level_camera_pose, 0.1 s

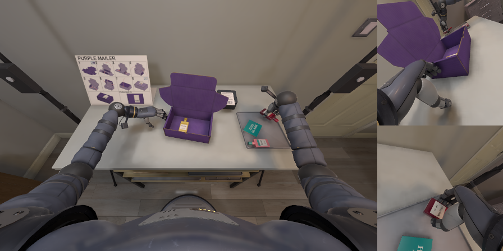R 469 563 494, -7 99 8, 77 0 64, 43, tips 16 16 124, 21 75 126, 4 75 125, -13 74 121, -28 72 109. L -172 586 438, 38 92 4, -88 37 -31, 78, tips 15 -1 124, 21 -93 126, 4 -93 125, -12 -94 121, -28 -95 107. Base. Head 0 54. Camera 919, 0 81 58, 100 0 0
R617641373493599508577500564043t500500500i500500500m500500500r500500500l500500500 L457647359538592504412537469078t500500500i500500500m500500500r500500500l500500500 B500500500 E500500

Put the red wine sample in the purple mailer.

R612637371492599507569500573029t499524494i500488498m500492498r500497500 L457647360 E499500
